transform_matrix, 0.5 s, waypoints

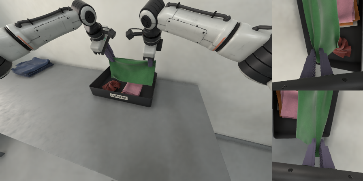R 644 -26 273, 51 -8 -85, 84 -14 52, 11. L 684 208 273, 52 -9 -85, -84 15 -52, 12. Base. Head 6 43. Camera 153 8 512, 73 7 -68, 10 -100 0
right matrix: 0.163 0.842 0.514 0.644 0.987 -0.141 -0.082 -0.026 0.004 0.520 -0.854 0.273; gripper: 0.011
left matrix: -0.171 -0.839 0.517 0.684 -0.985 0.146 -0.089 0.208 -0.001 -0.524 -0.851 0.273; gripper: 0.012
base: 0.000 0.000 0.000
head: 0.099 0.750

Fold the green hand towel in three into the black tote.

right matrix: 0.163 0.842 0.515 0.644 0.987 -0.140 -0.082 -0.026 0.003 0.521 -0.853 0.273; gripper: 0.006
left matrix: -0.170 -0.839 0.517 0.684 -0.985 0.145 -0.088 0.208 -0.001 -0.524 -0.852 0.273; gripper: 0.006
head: 0.101 0.749
